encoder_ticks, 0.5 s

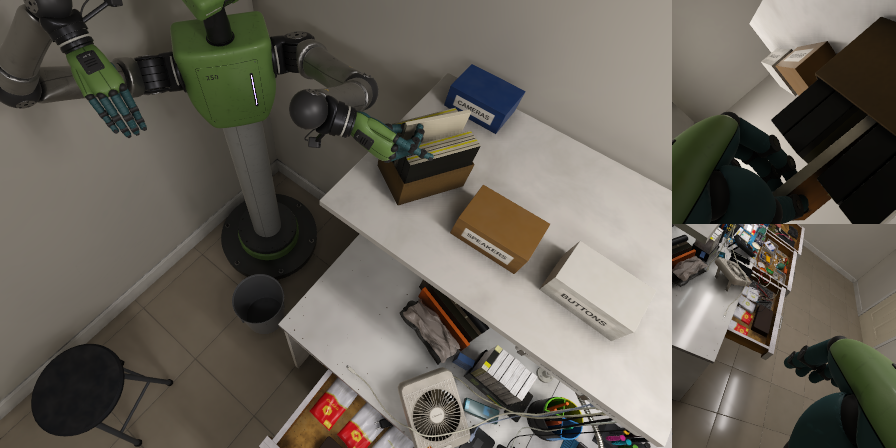R joints 131 49 -69 95 -74 105 -148, 413 -216 1449, 0 0 -100, 92 40 0, 96, tips 15 -12 123, 21 106 124, 4 106 125, -13 107 122, -28 104 102. L joints 107 19 -66 60 1 -114 -37, 634 346 1464, -22 97 -13, -96 -19 22, 3, tips 19 -33 126, 23 -52 123, 5 -50 122, -13 -49 118, -39 -123 85. Camera 1136 29 2094, -47 15 -87, 26 96 3
3539,2609,1262,3126,1211,3238,364,96,15,-12,123,21,106,124,4,106,125,-13,107,122,-28,104,102,3263,2263,1302,2733,2056,745,1631,3,19,-33,126,23,-52,123,5,-50,122,-13,-49,118,-39,-123,85

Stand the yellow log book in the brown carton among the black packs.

3539,2609,1262,3126,1212,3238,364,96,15,-12,123,21,106,124,4,106,125,-13,107,122,-28,104,102,3263,2263,1303,2733,2057,745,1631,31,14,-11,125,24,-60,123,6,-59,121,-11,-63,121,-39,-123,85
